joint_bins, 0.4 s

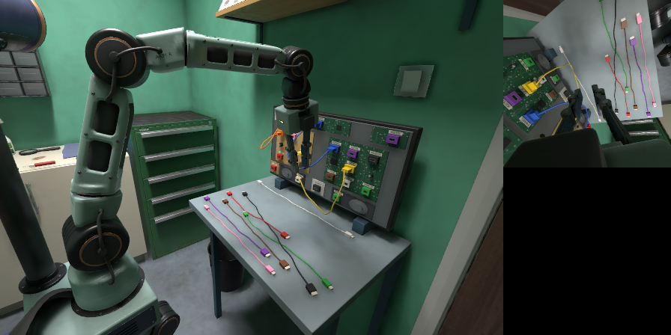R joints 1 12 -25 83 15 71 79, 536 -157 250, 30 4 -95, -91 30 -28, 26. Torso joints 147. Base. Camera -14 -516 488, 65 67 -37, 72 -69 2

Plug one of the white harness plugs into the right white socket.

113 126 126 153 76 98 128 47 128 128 128 128
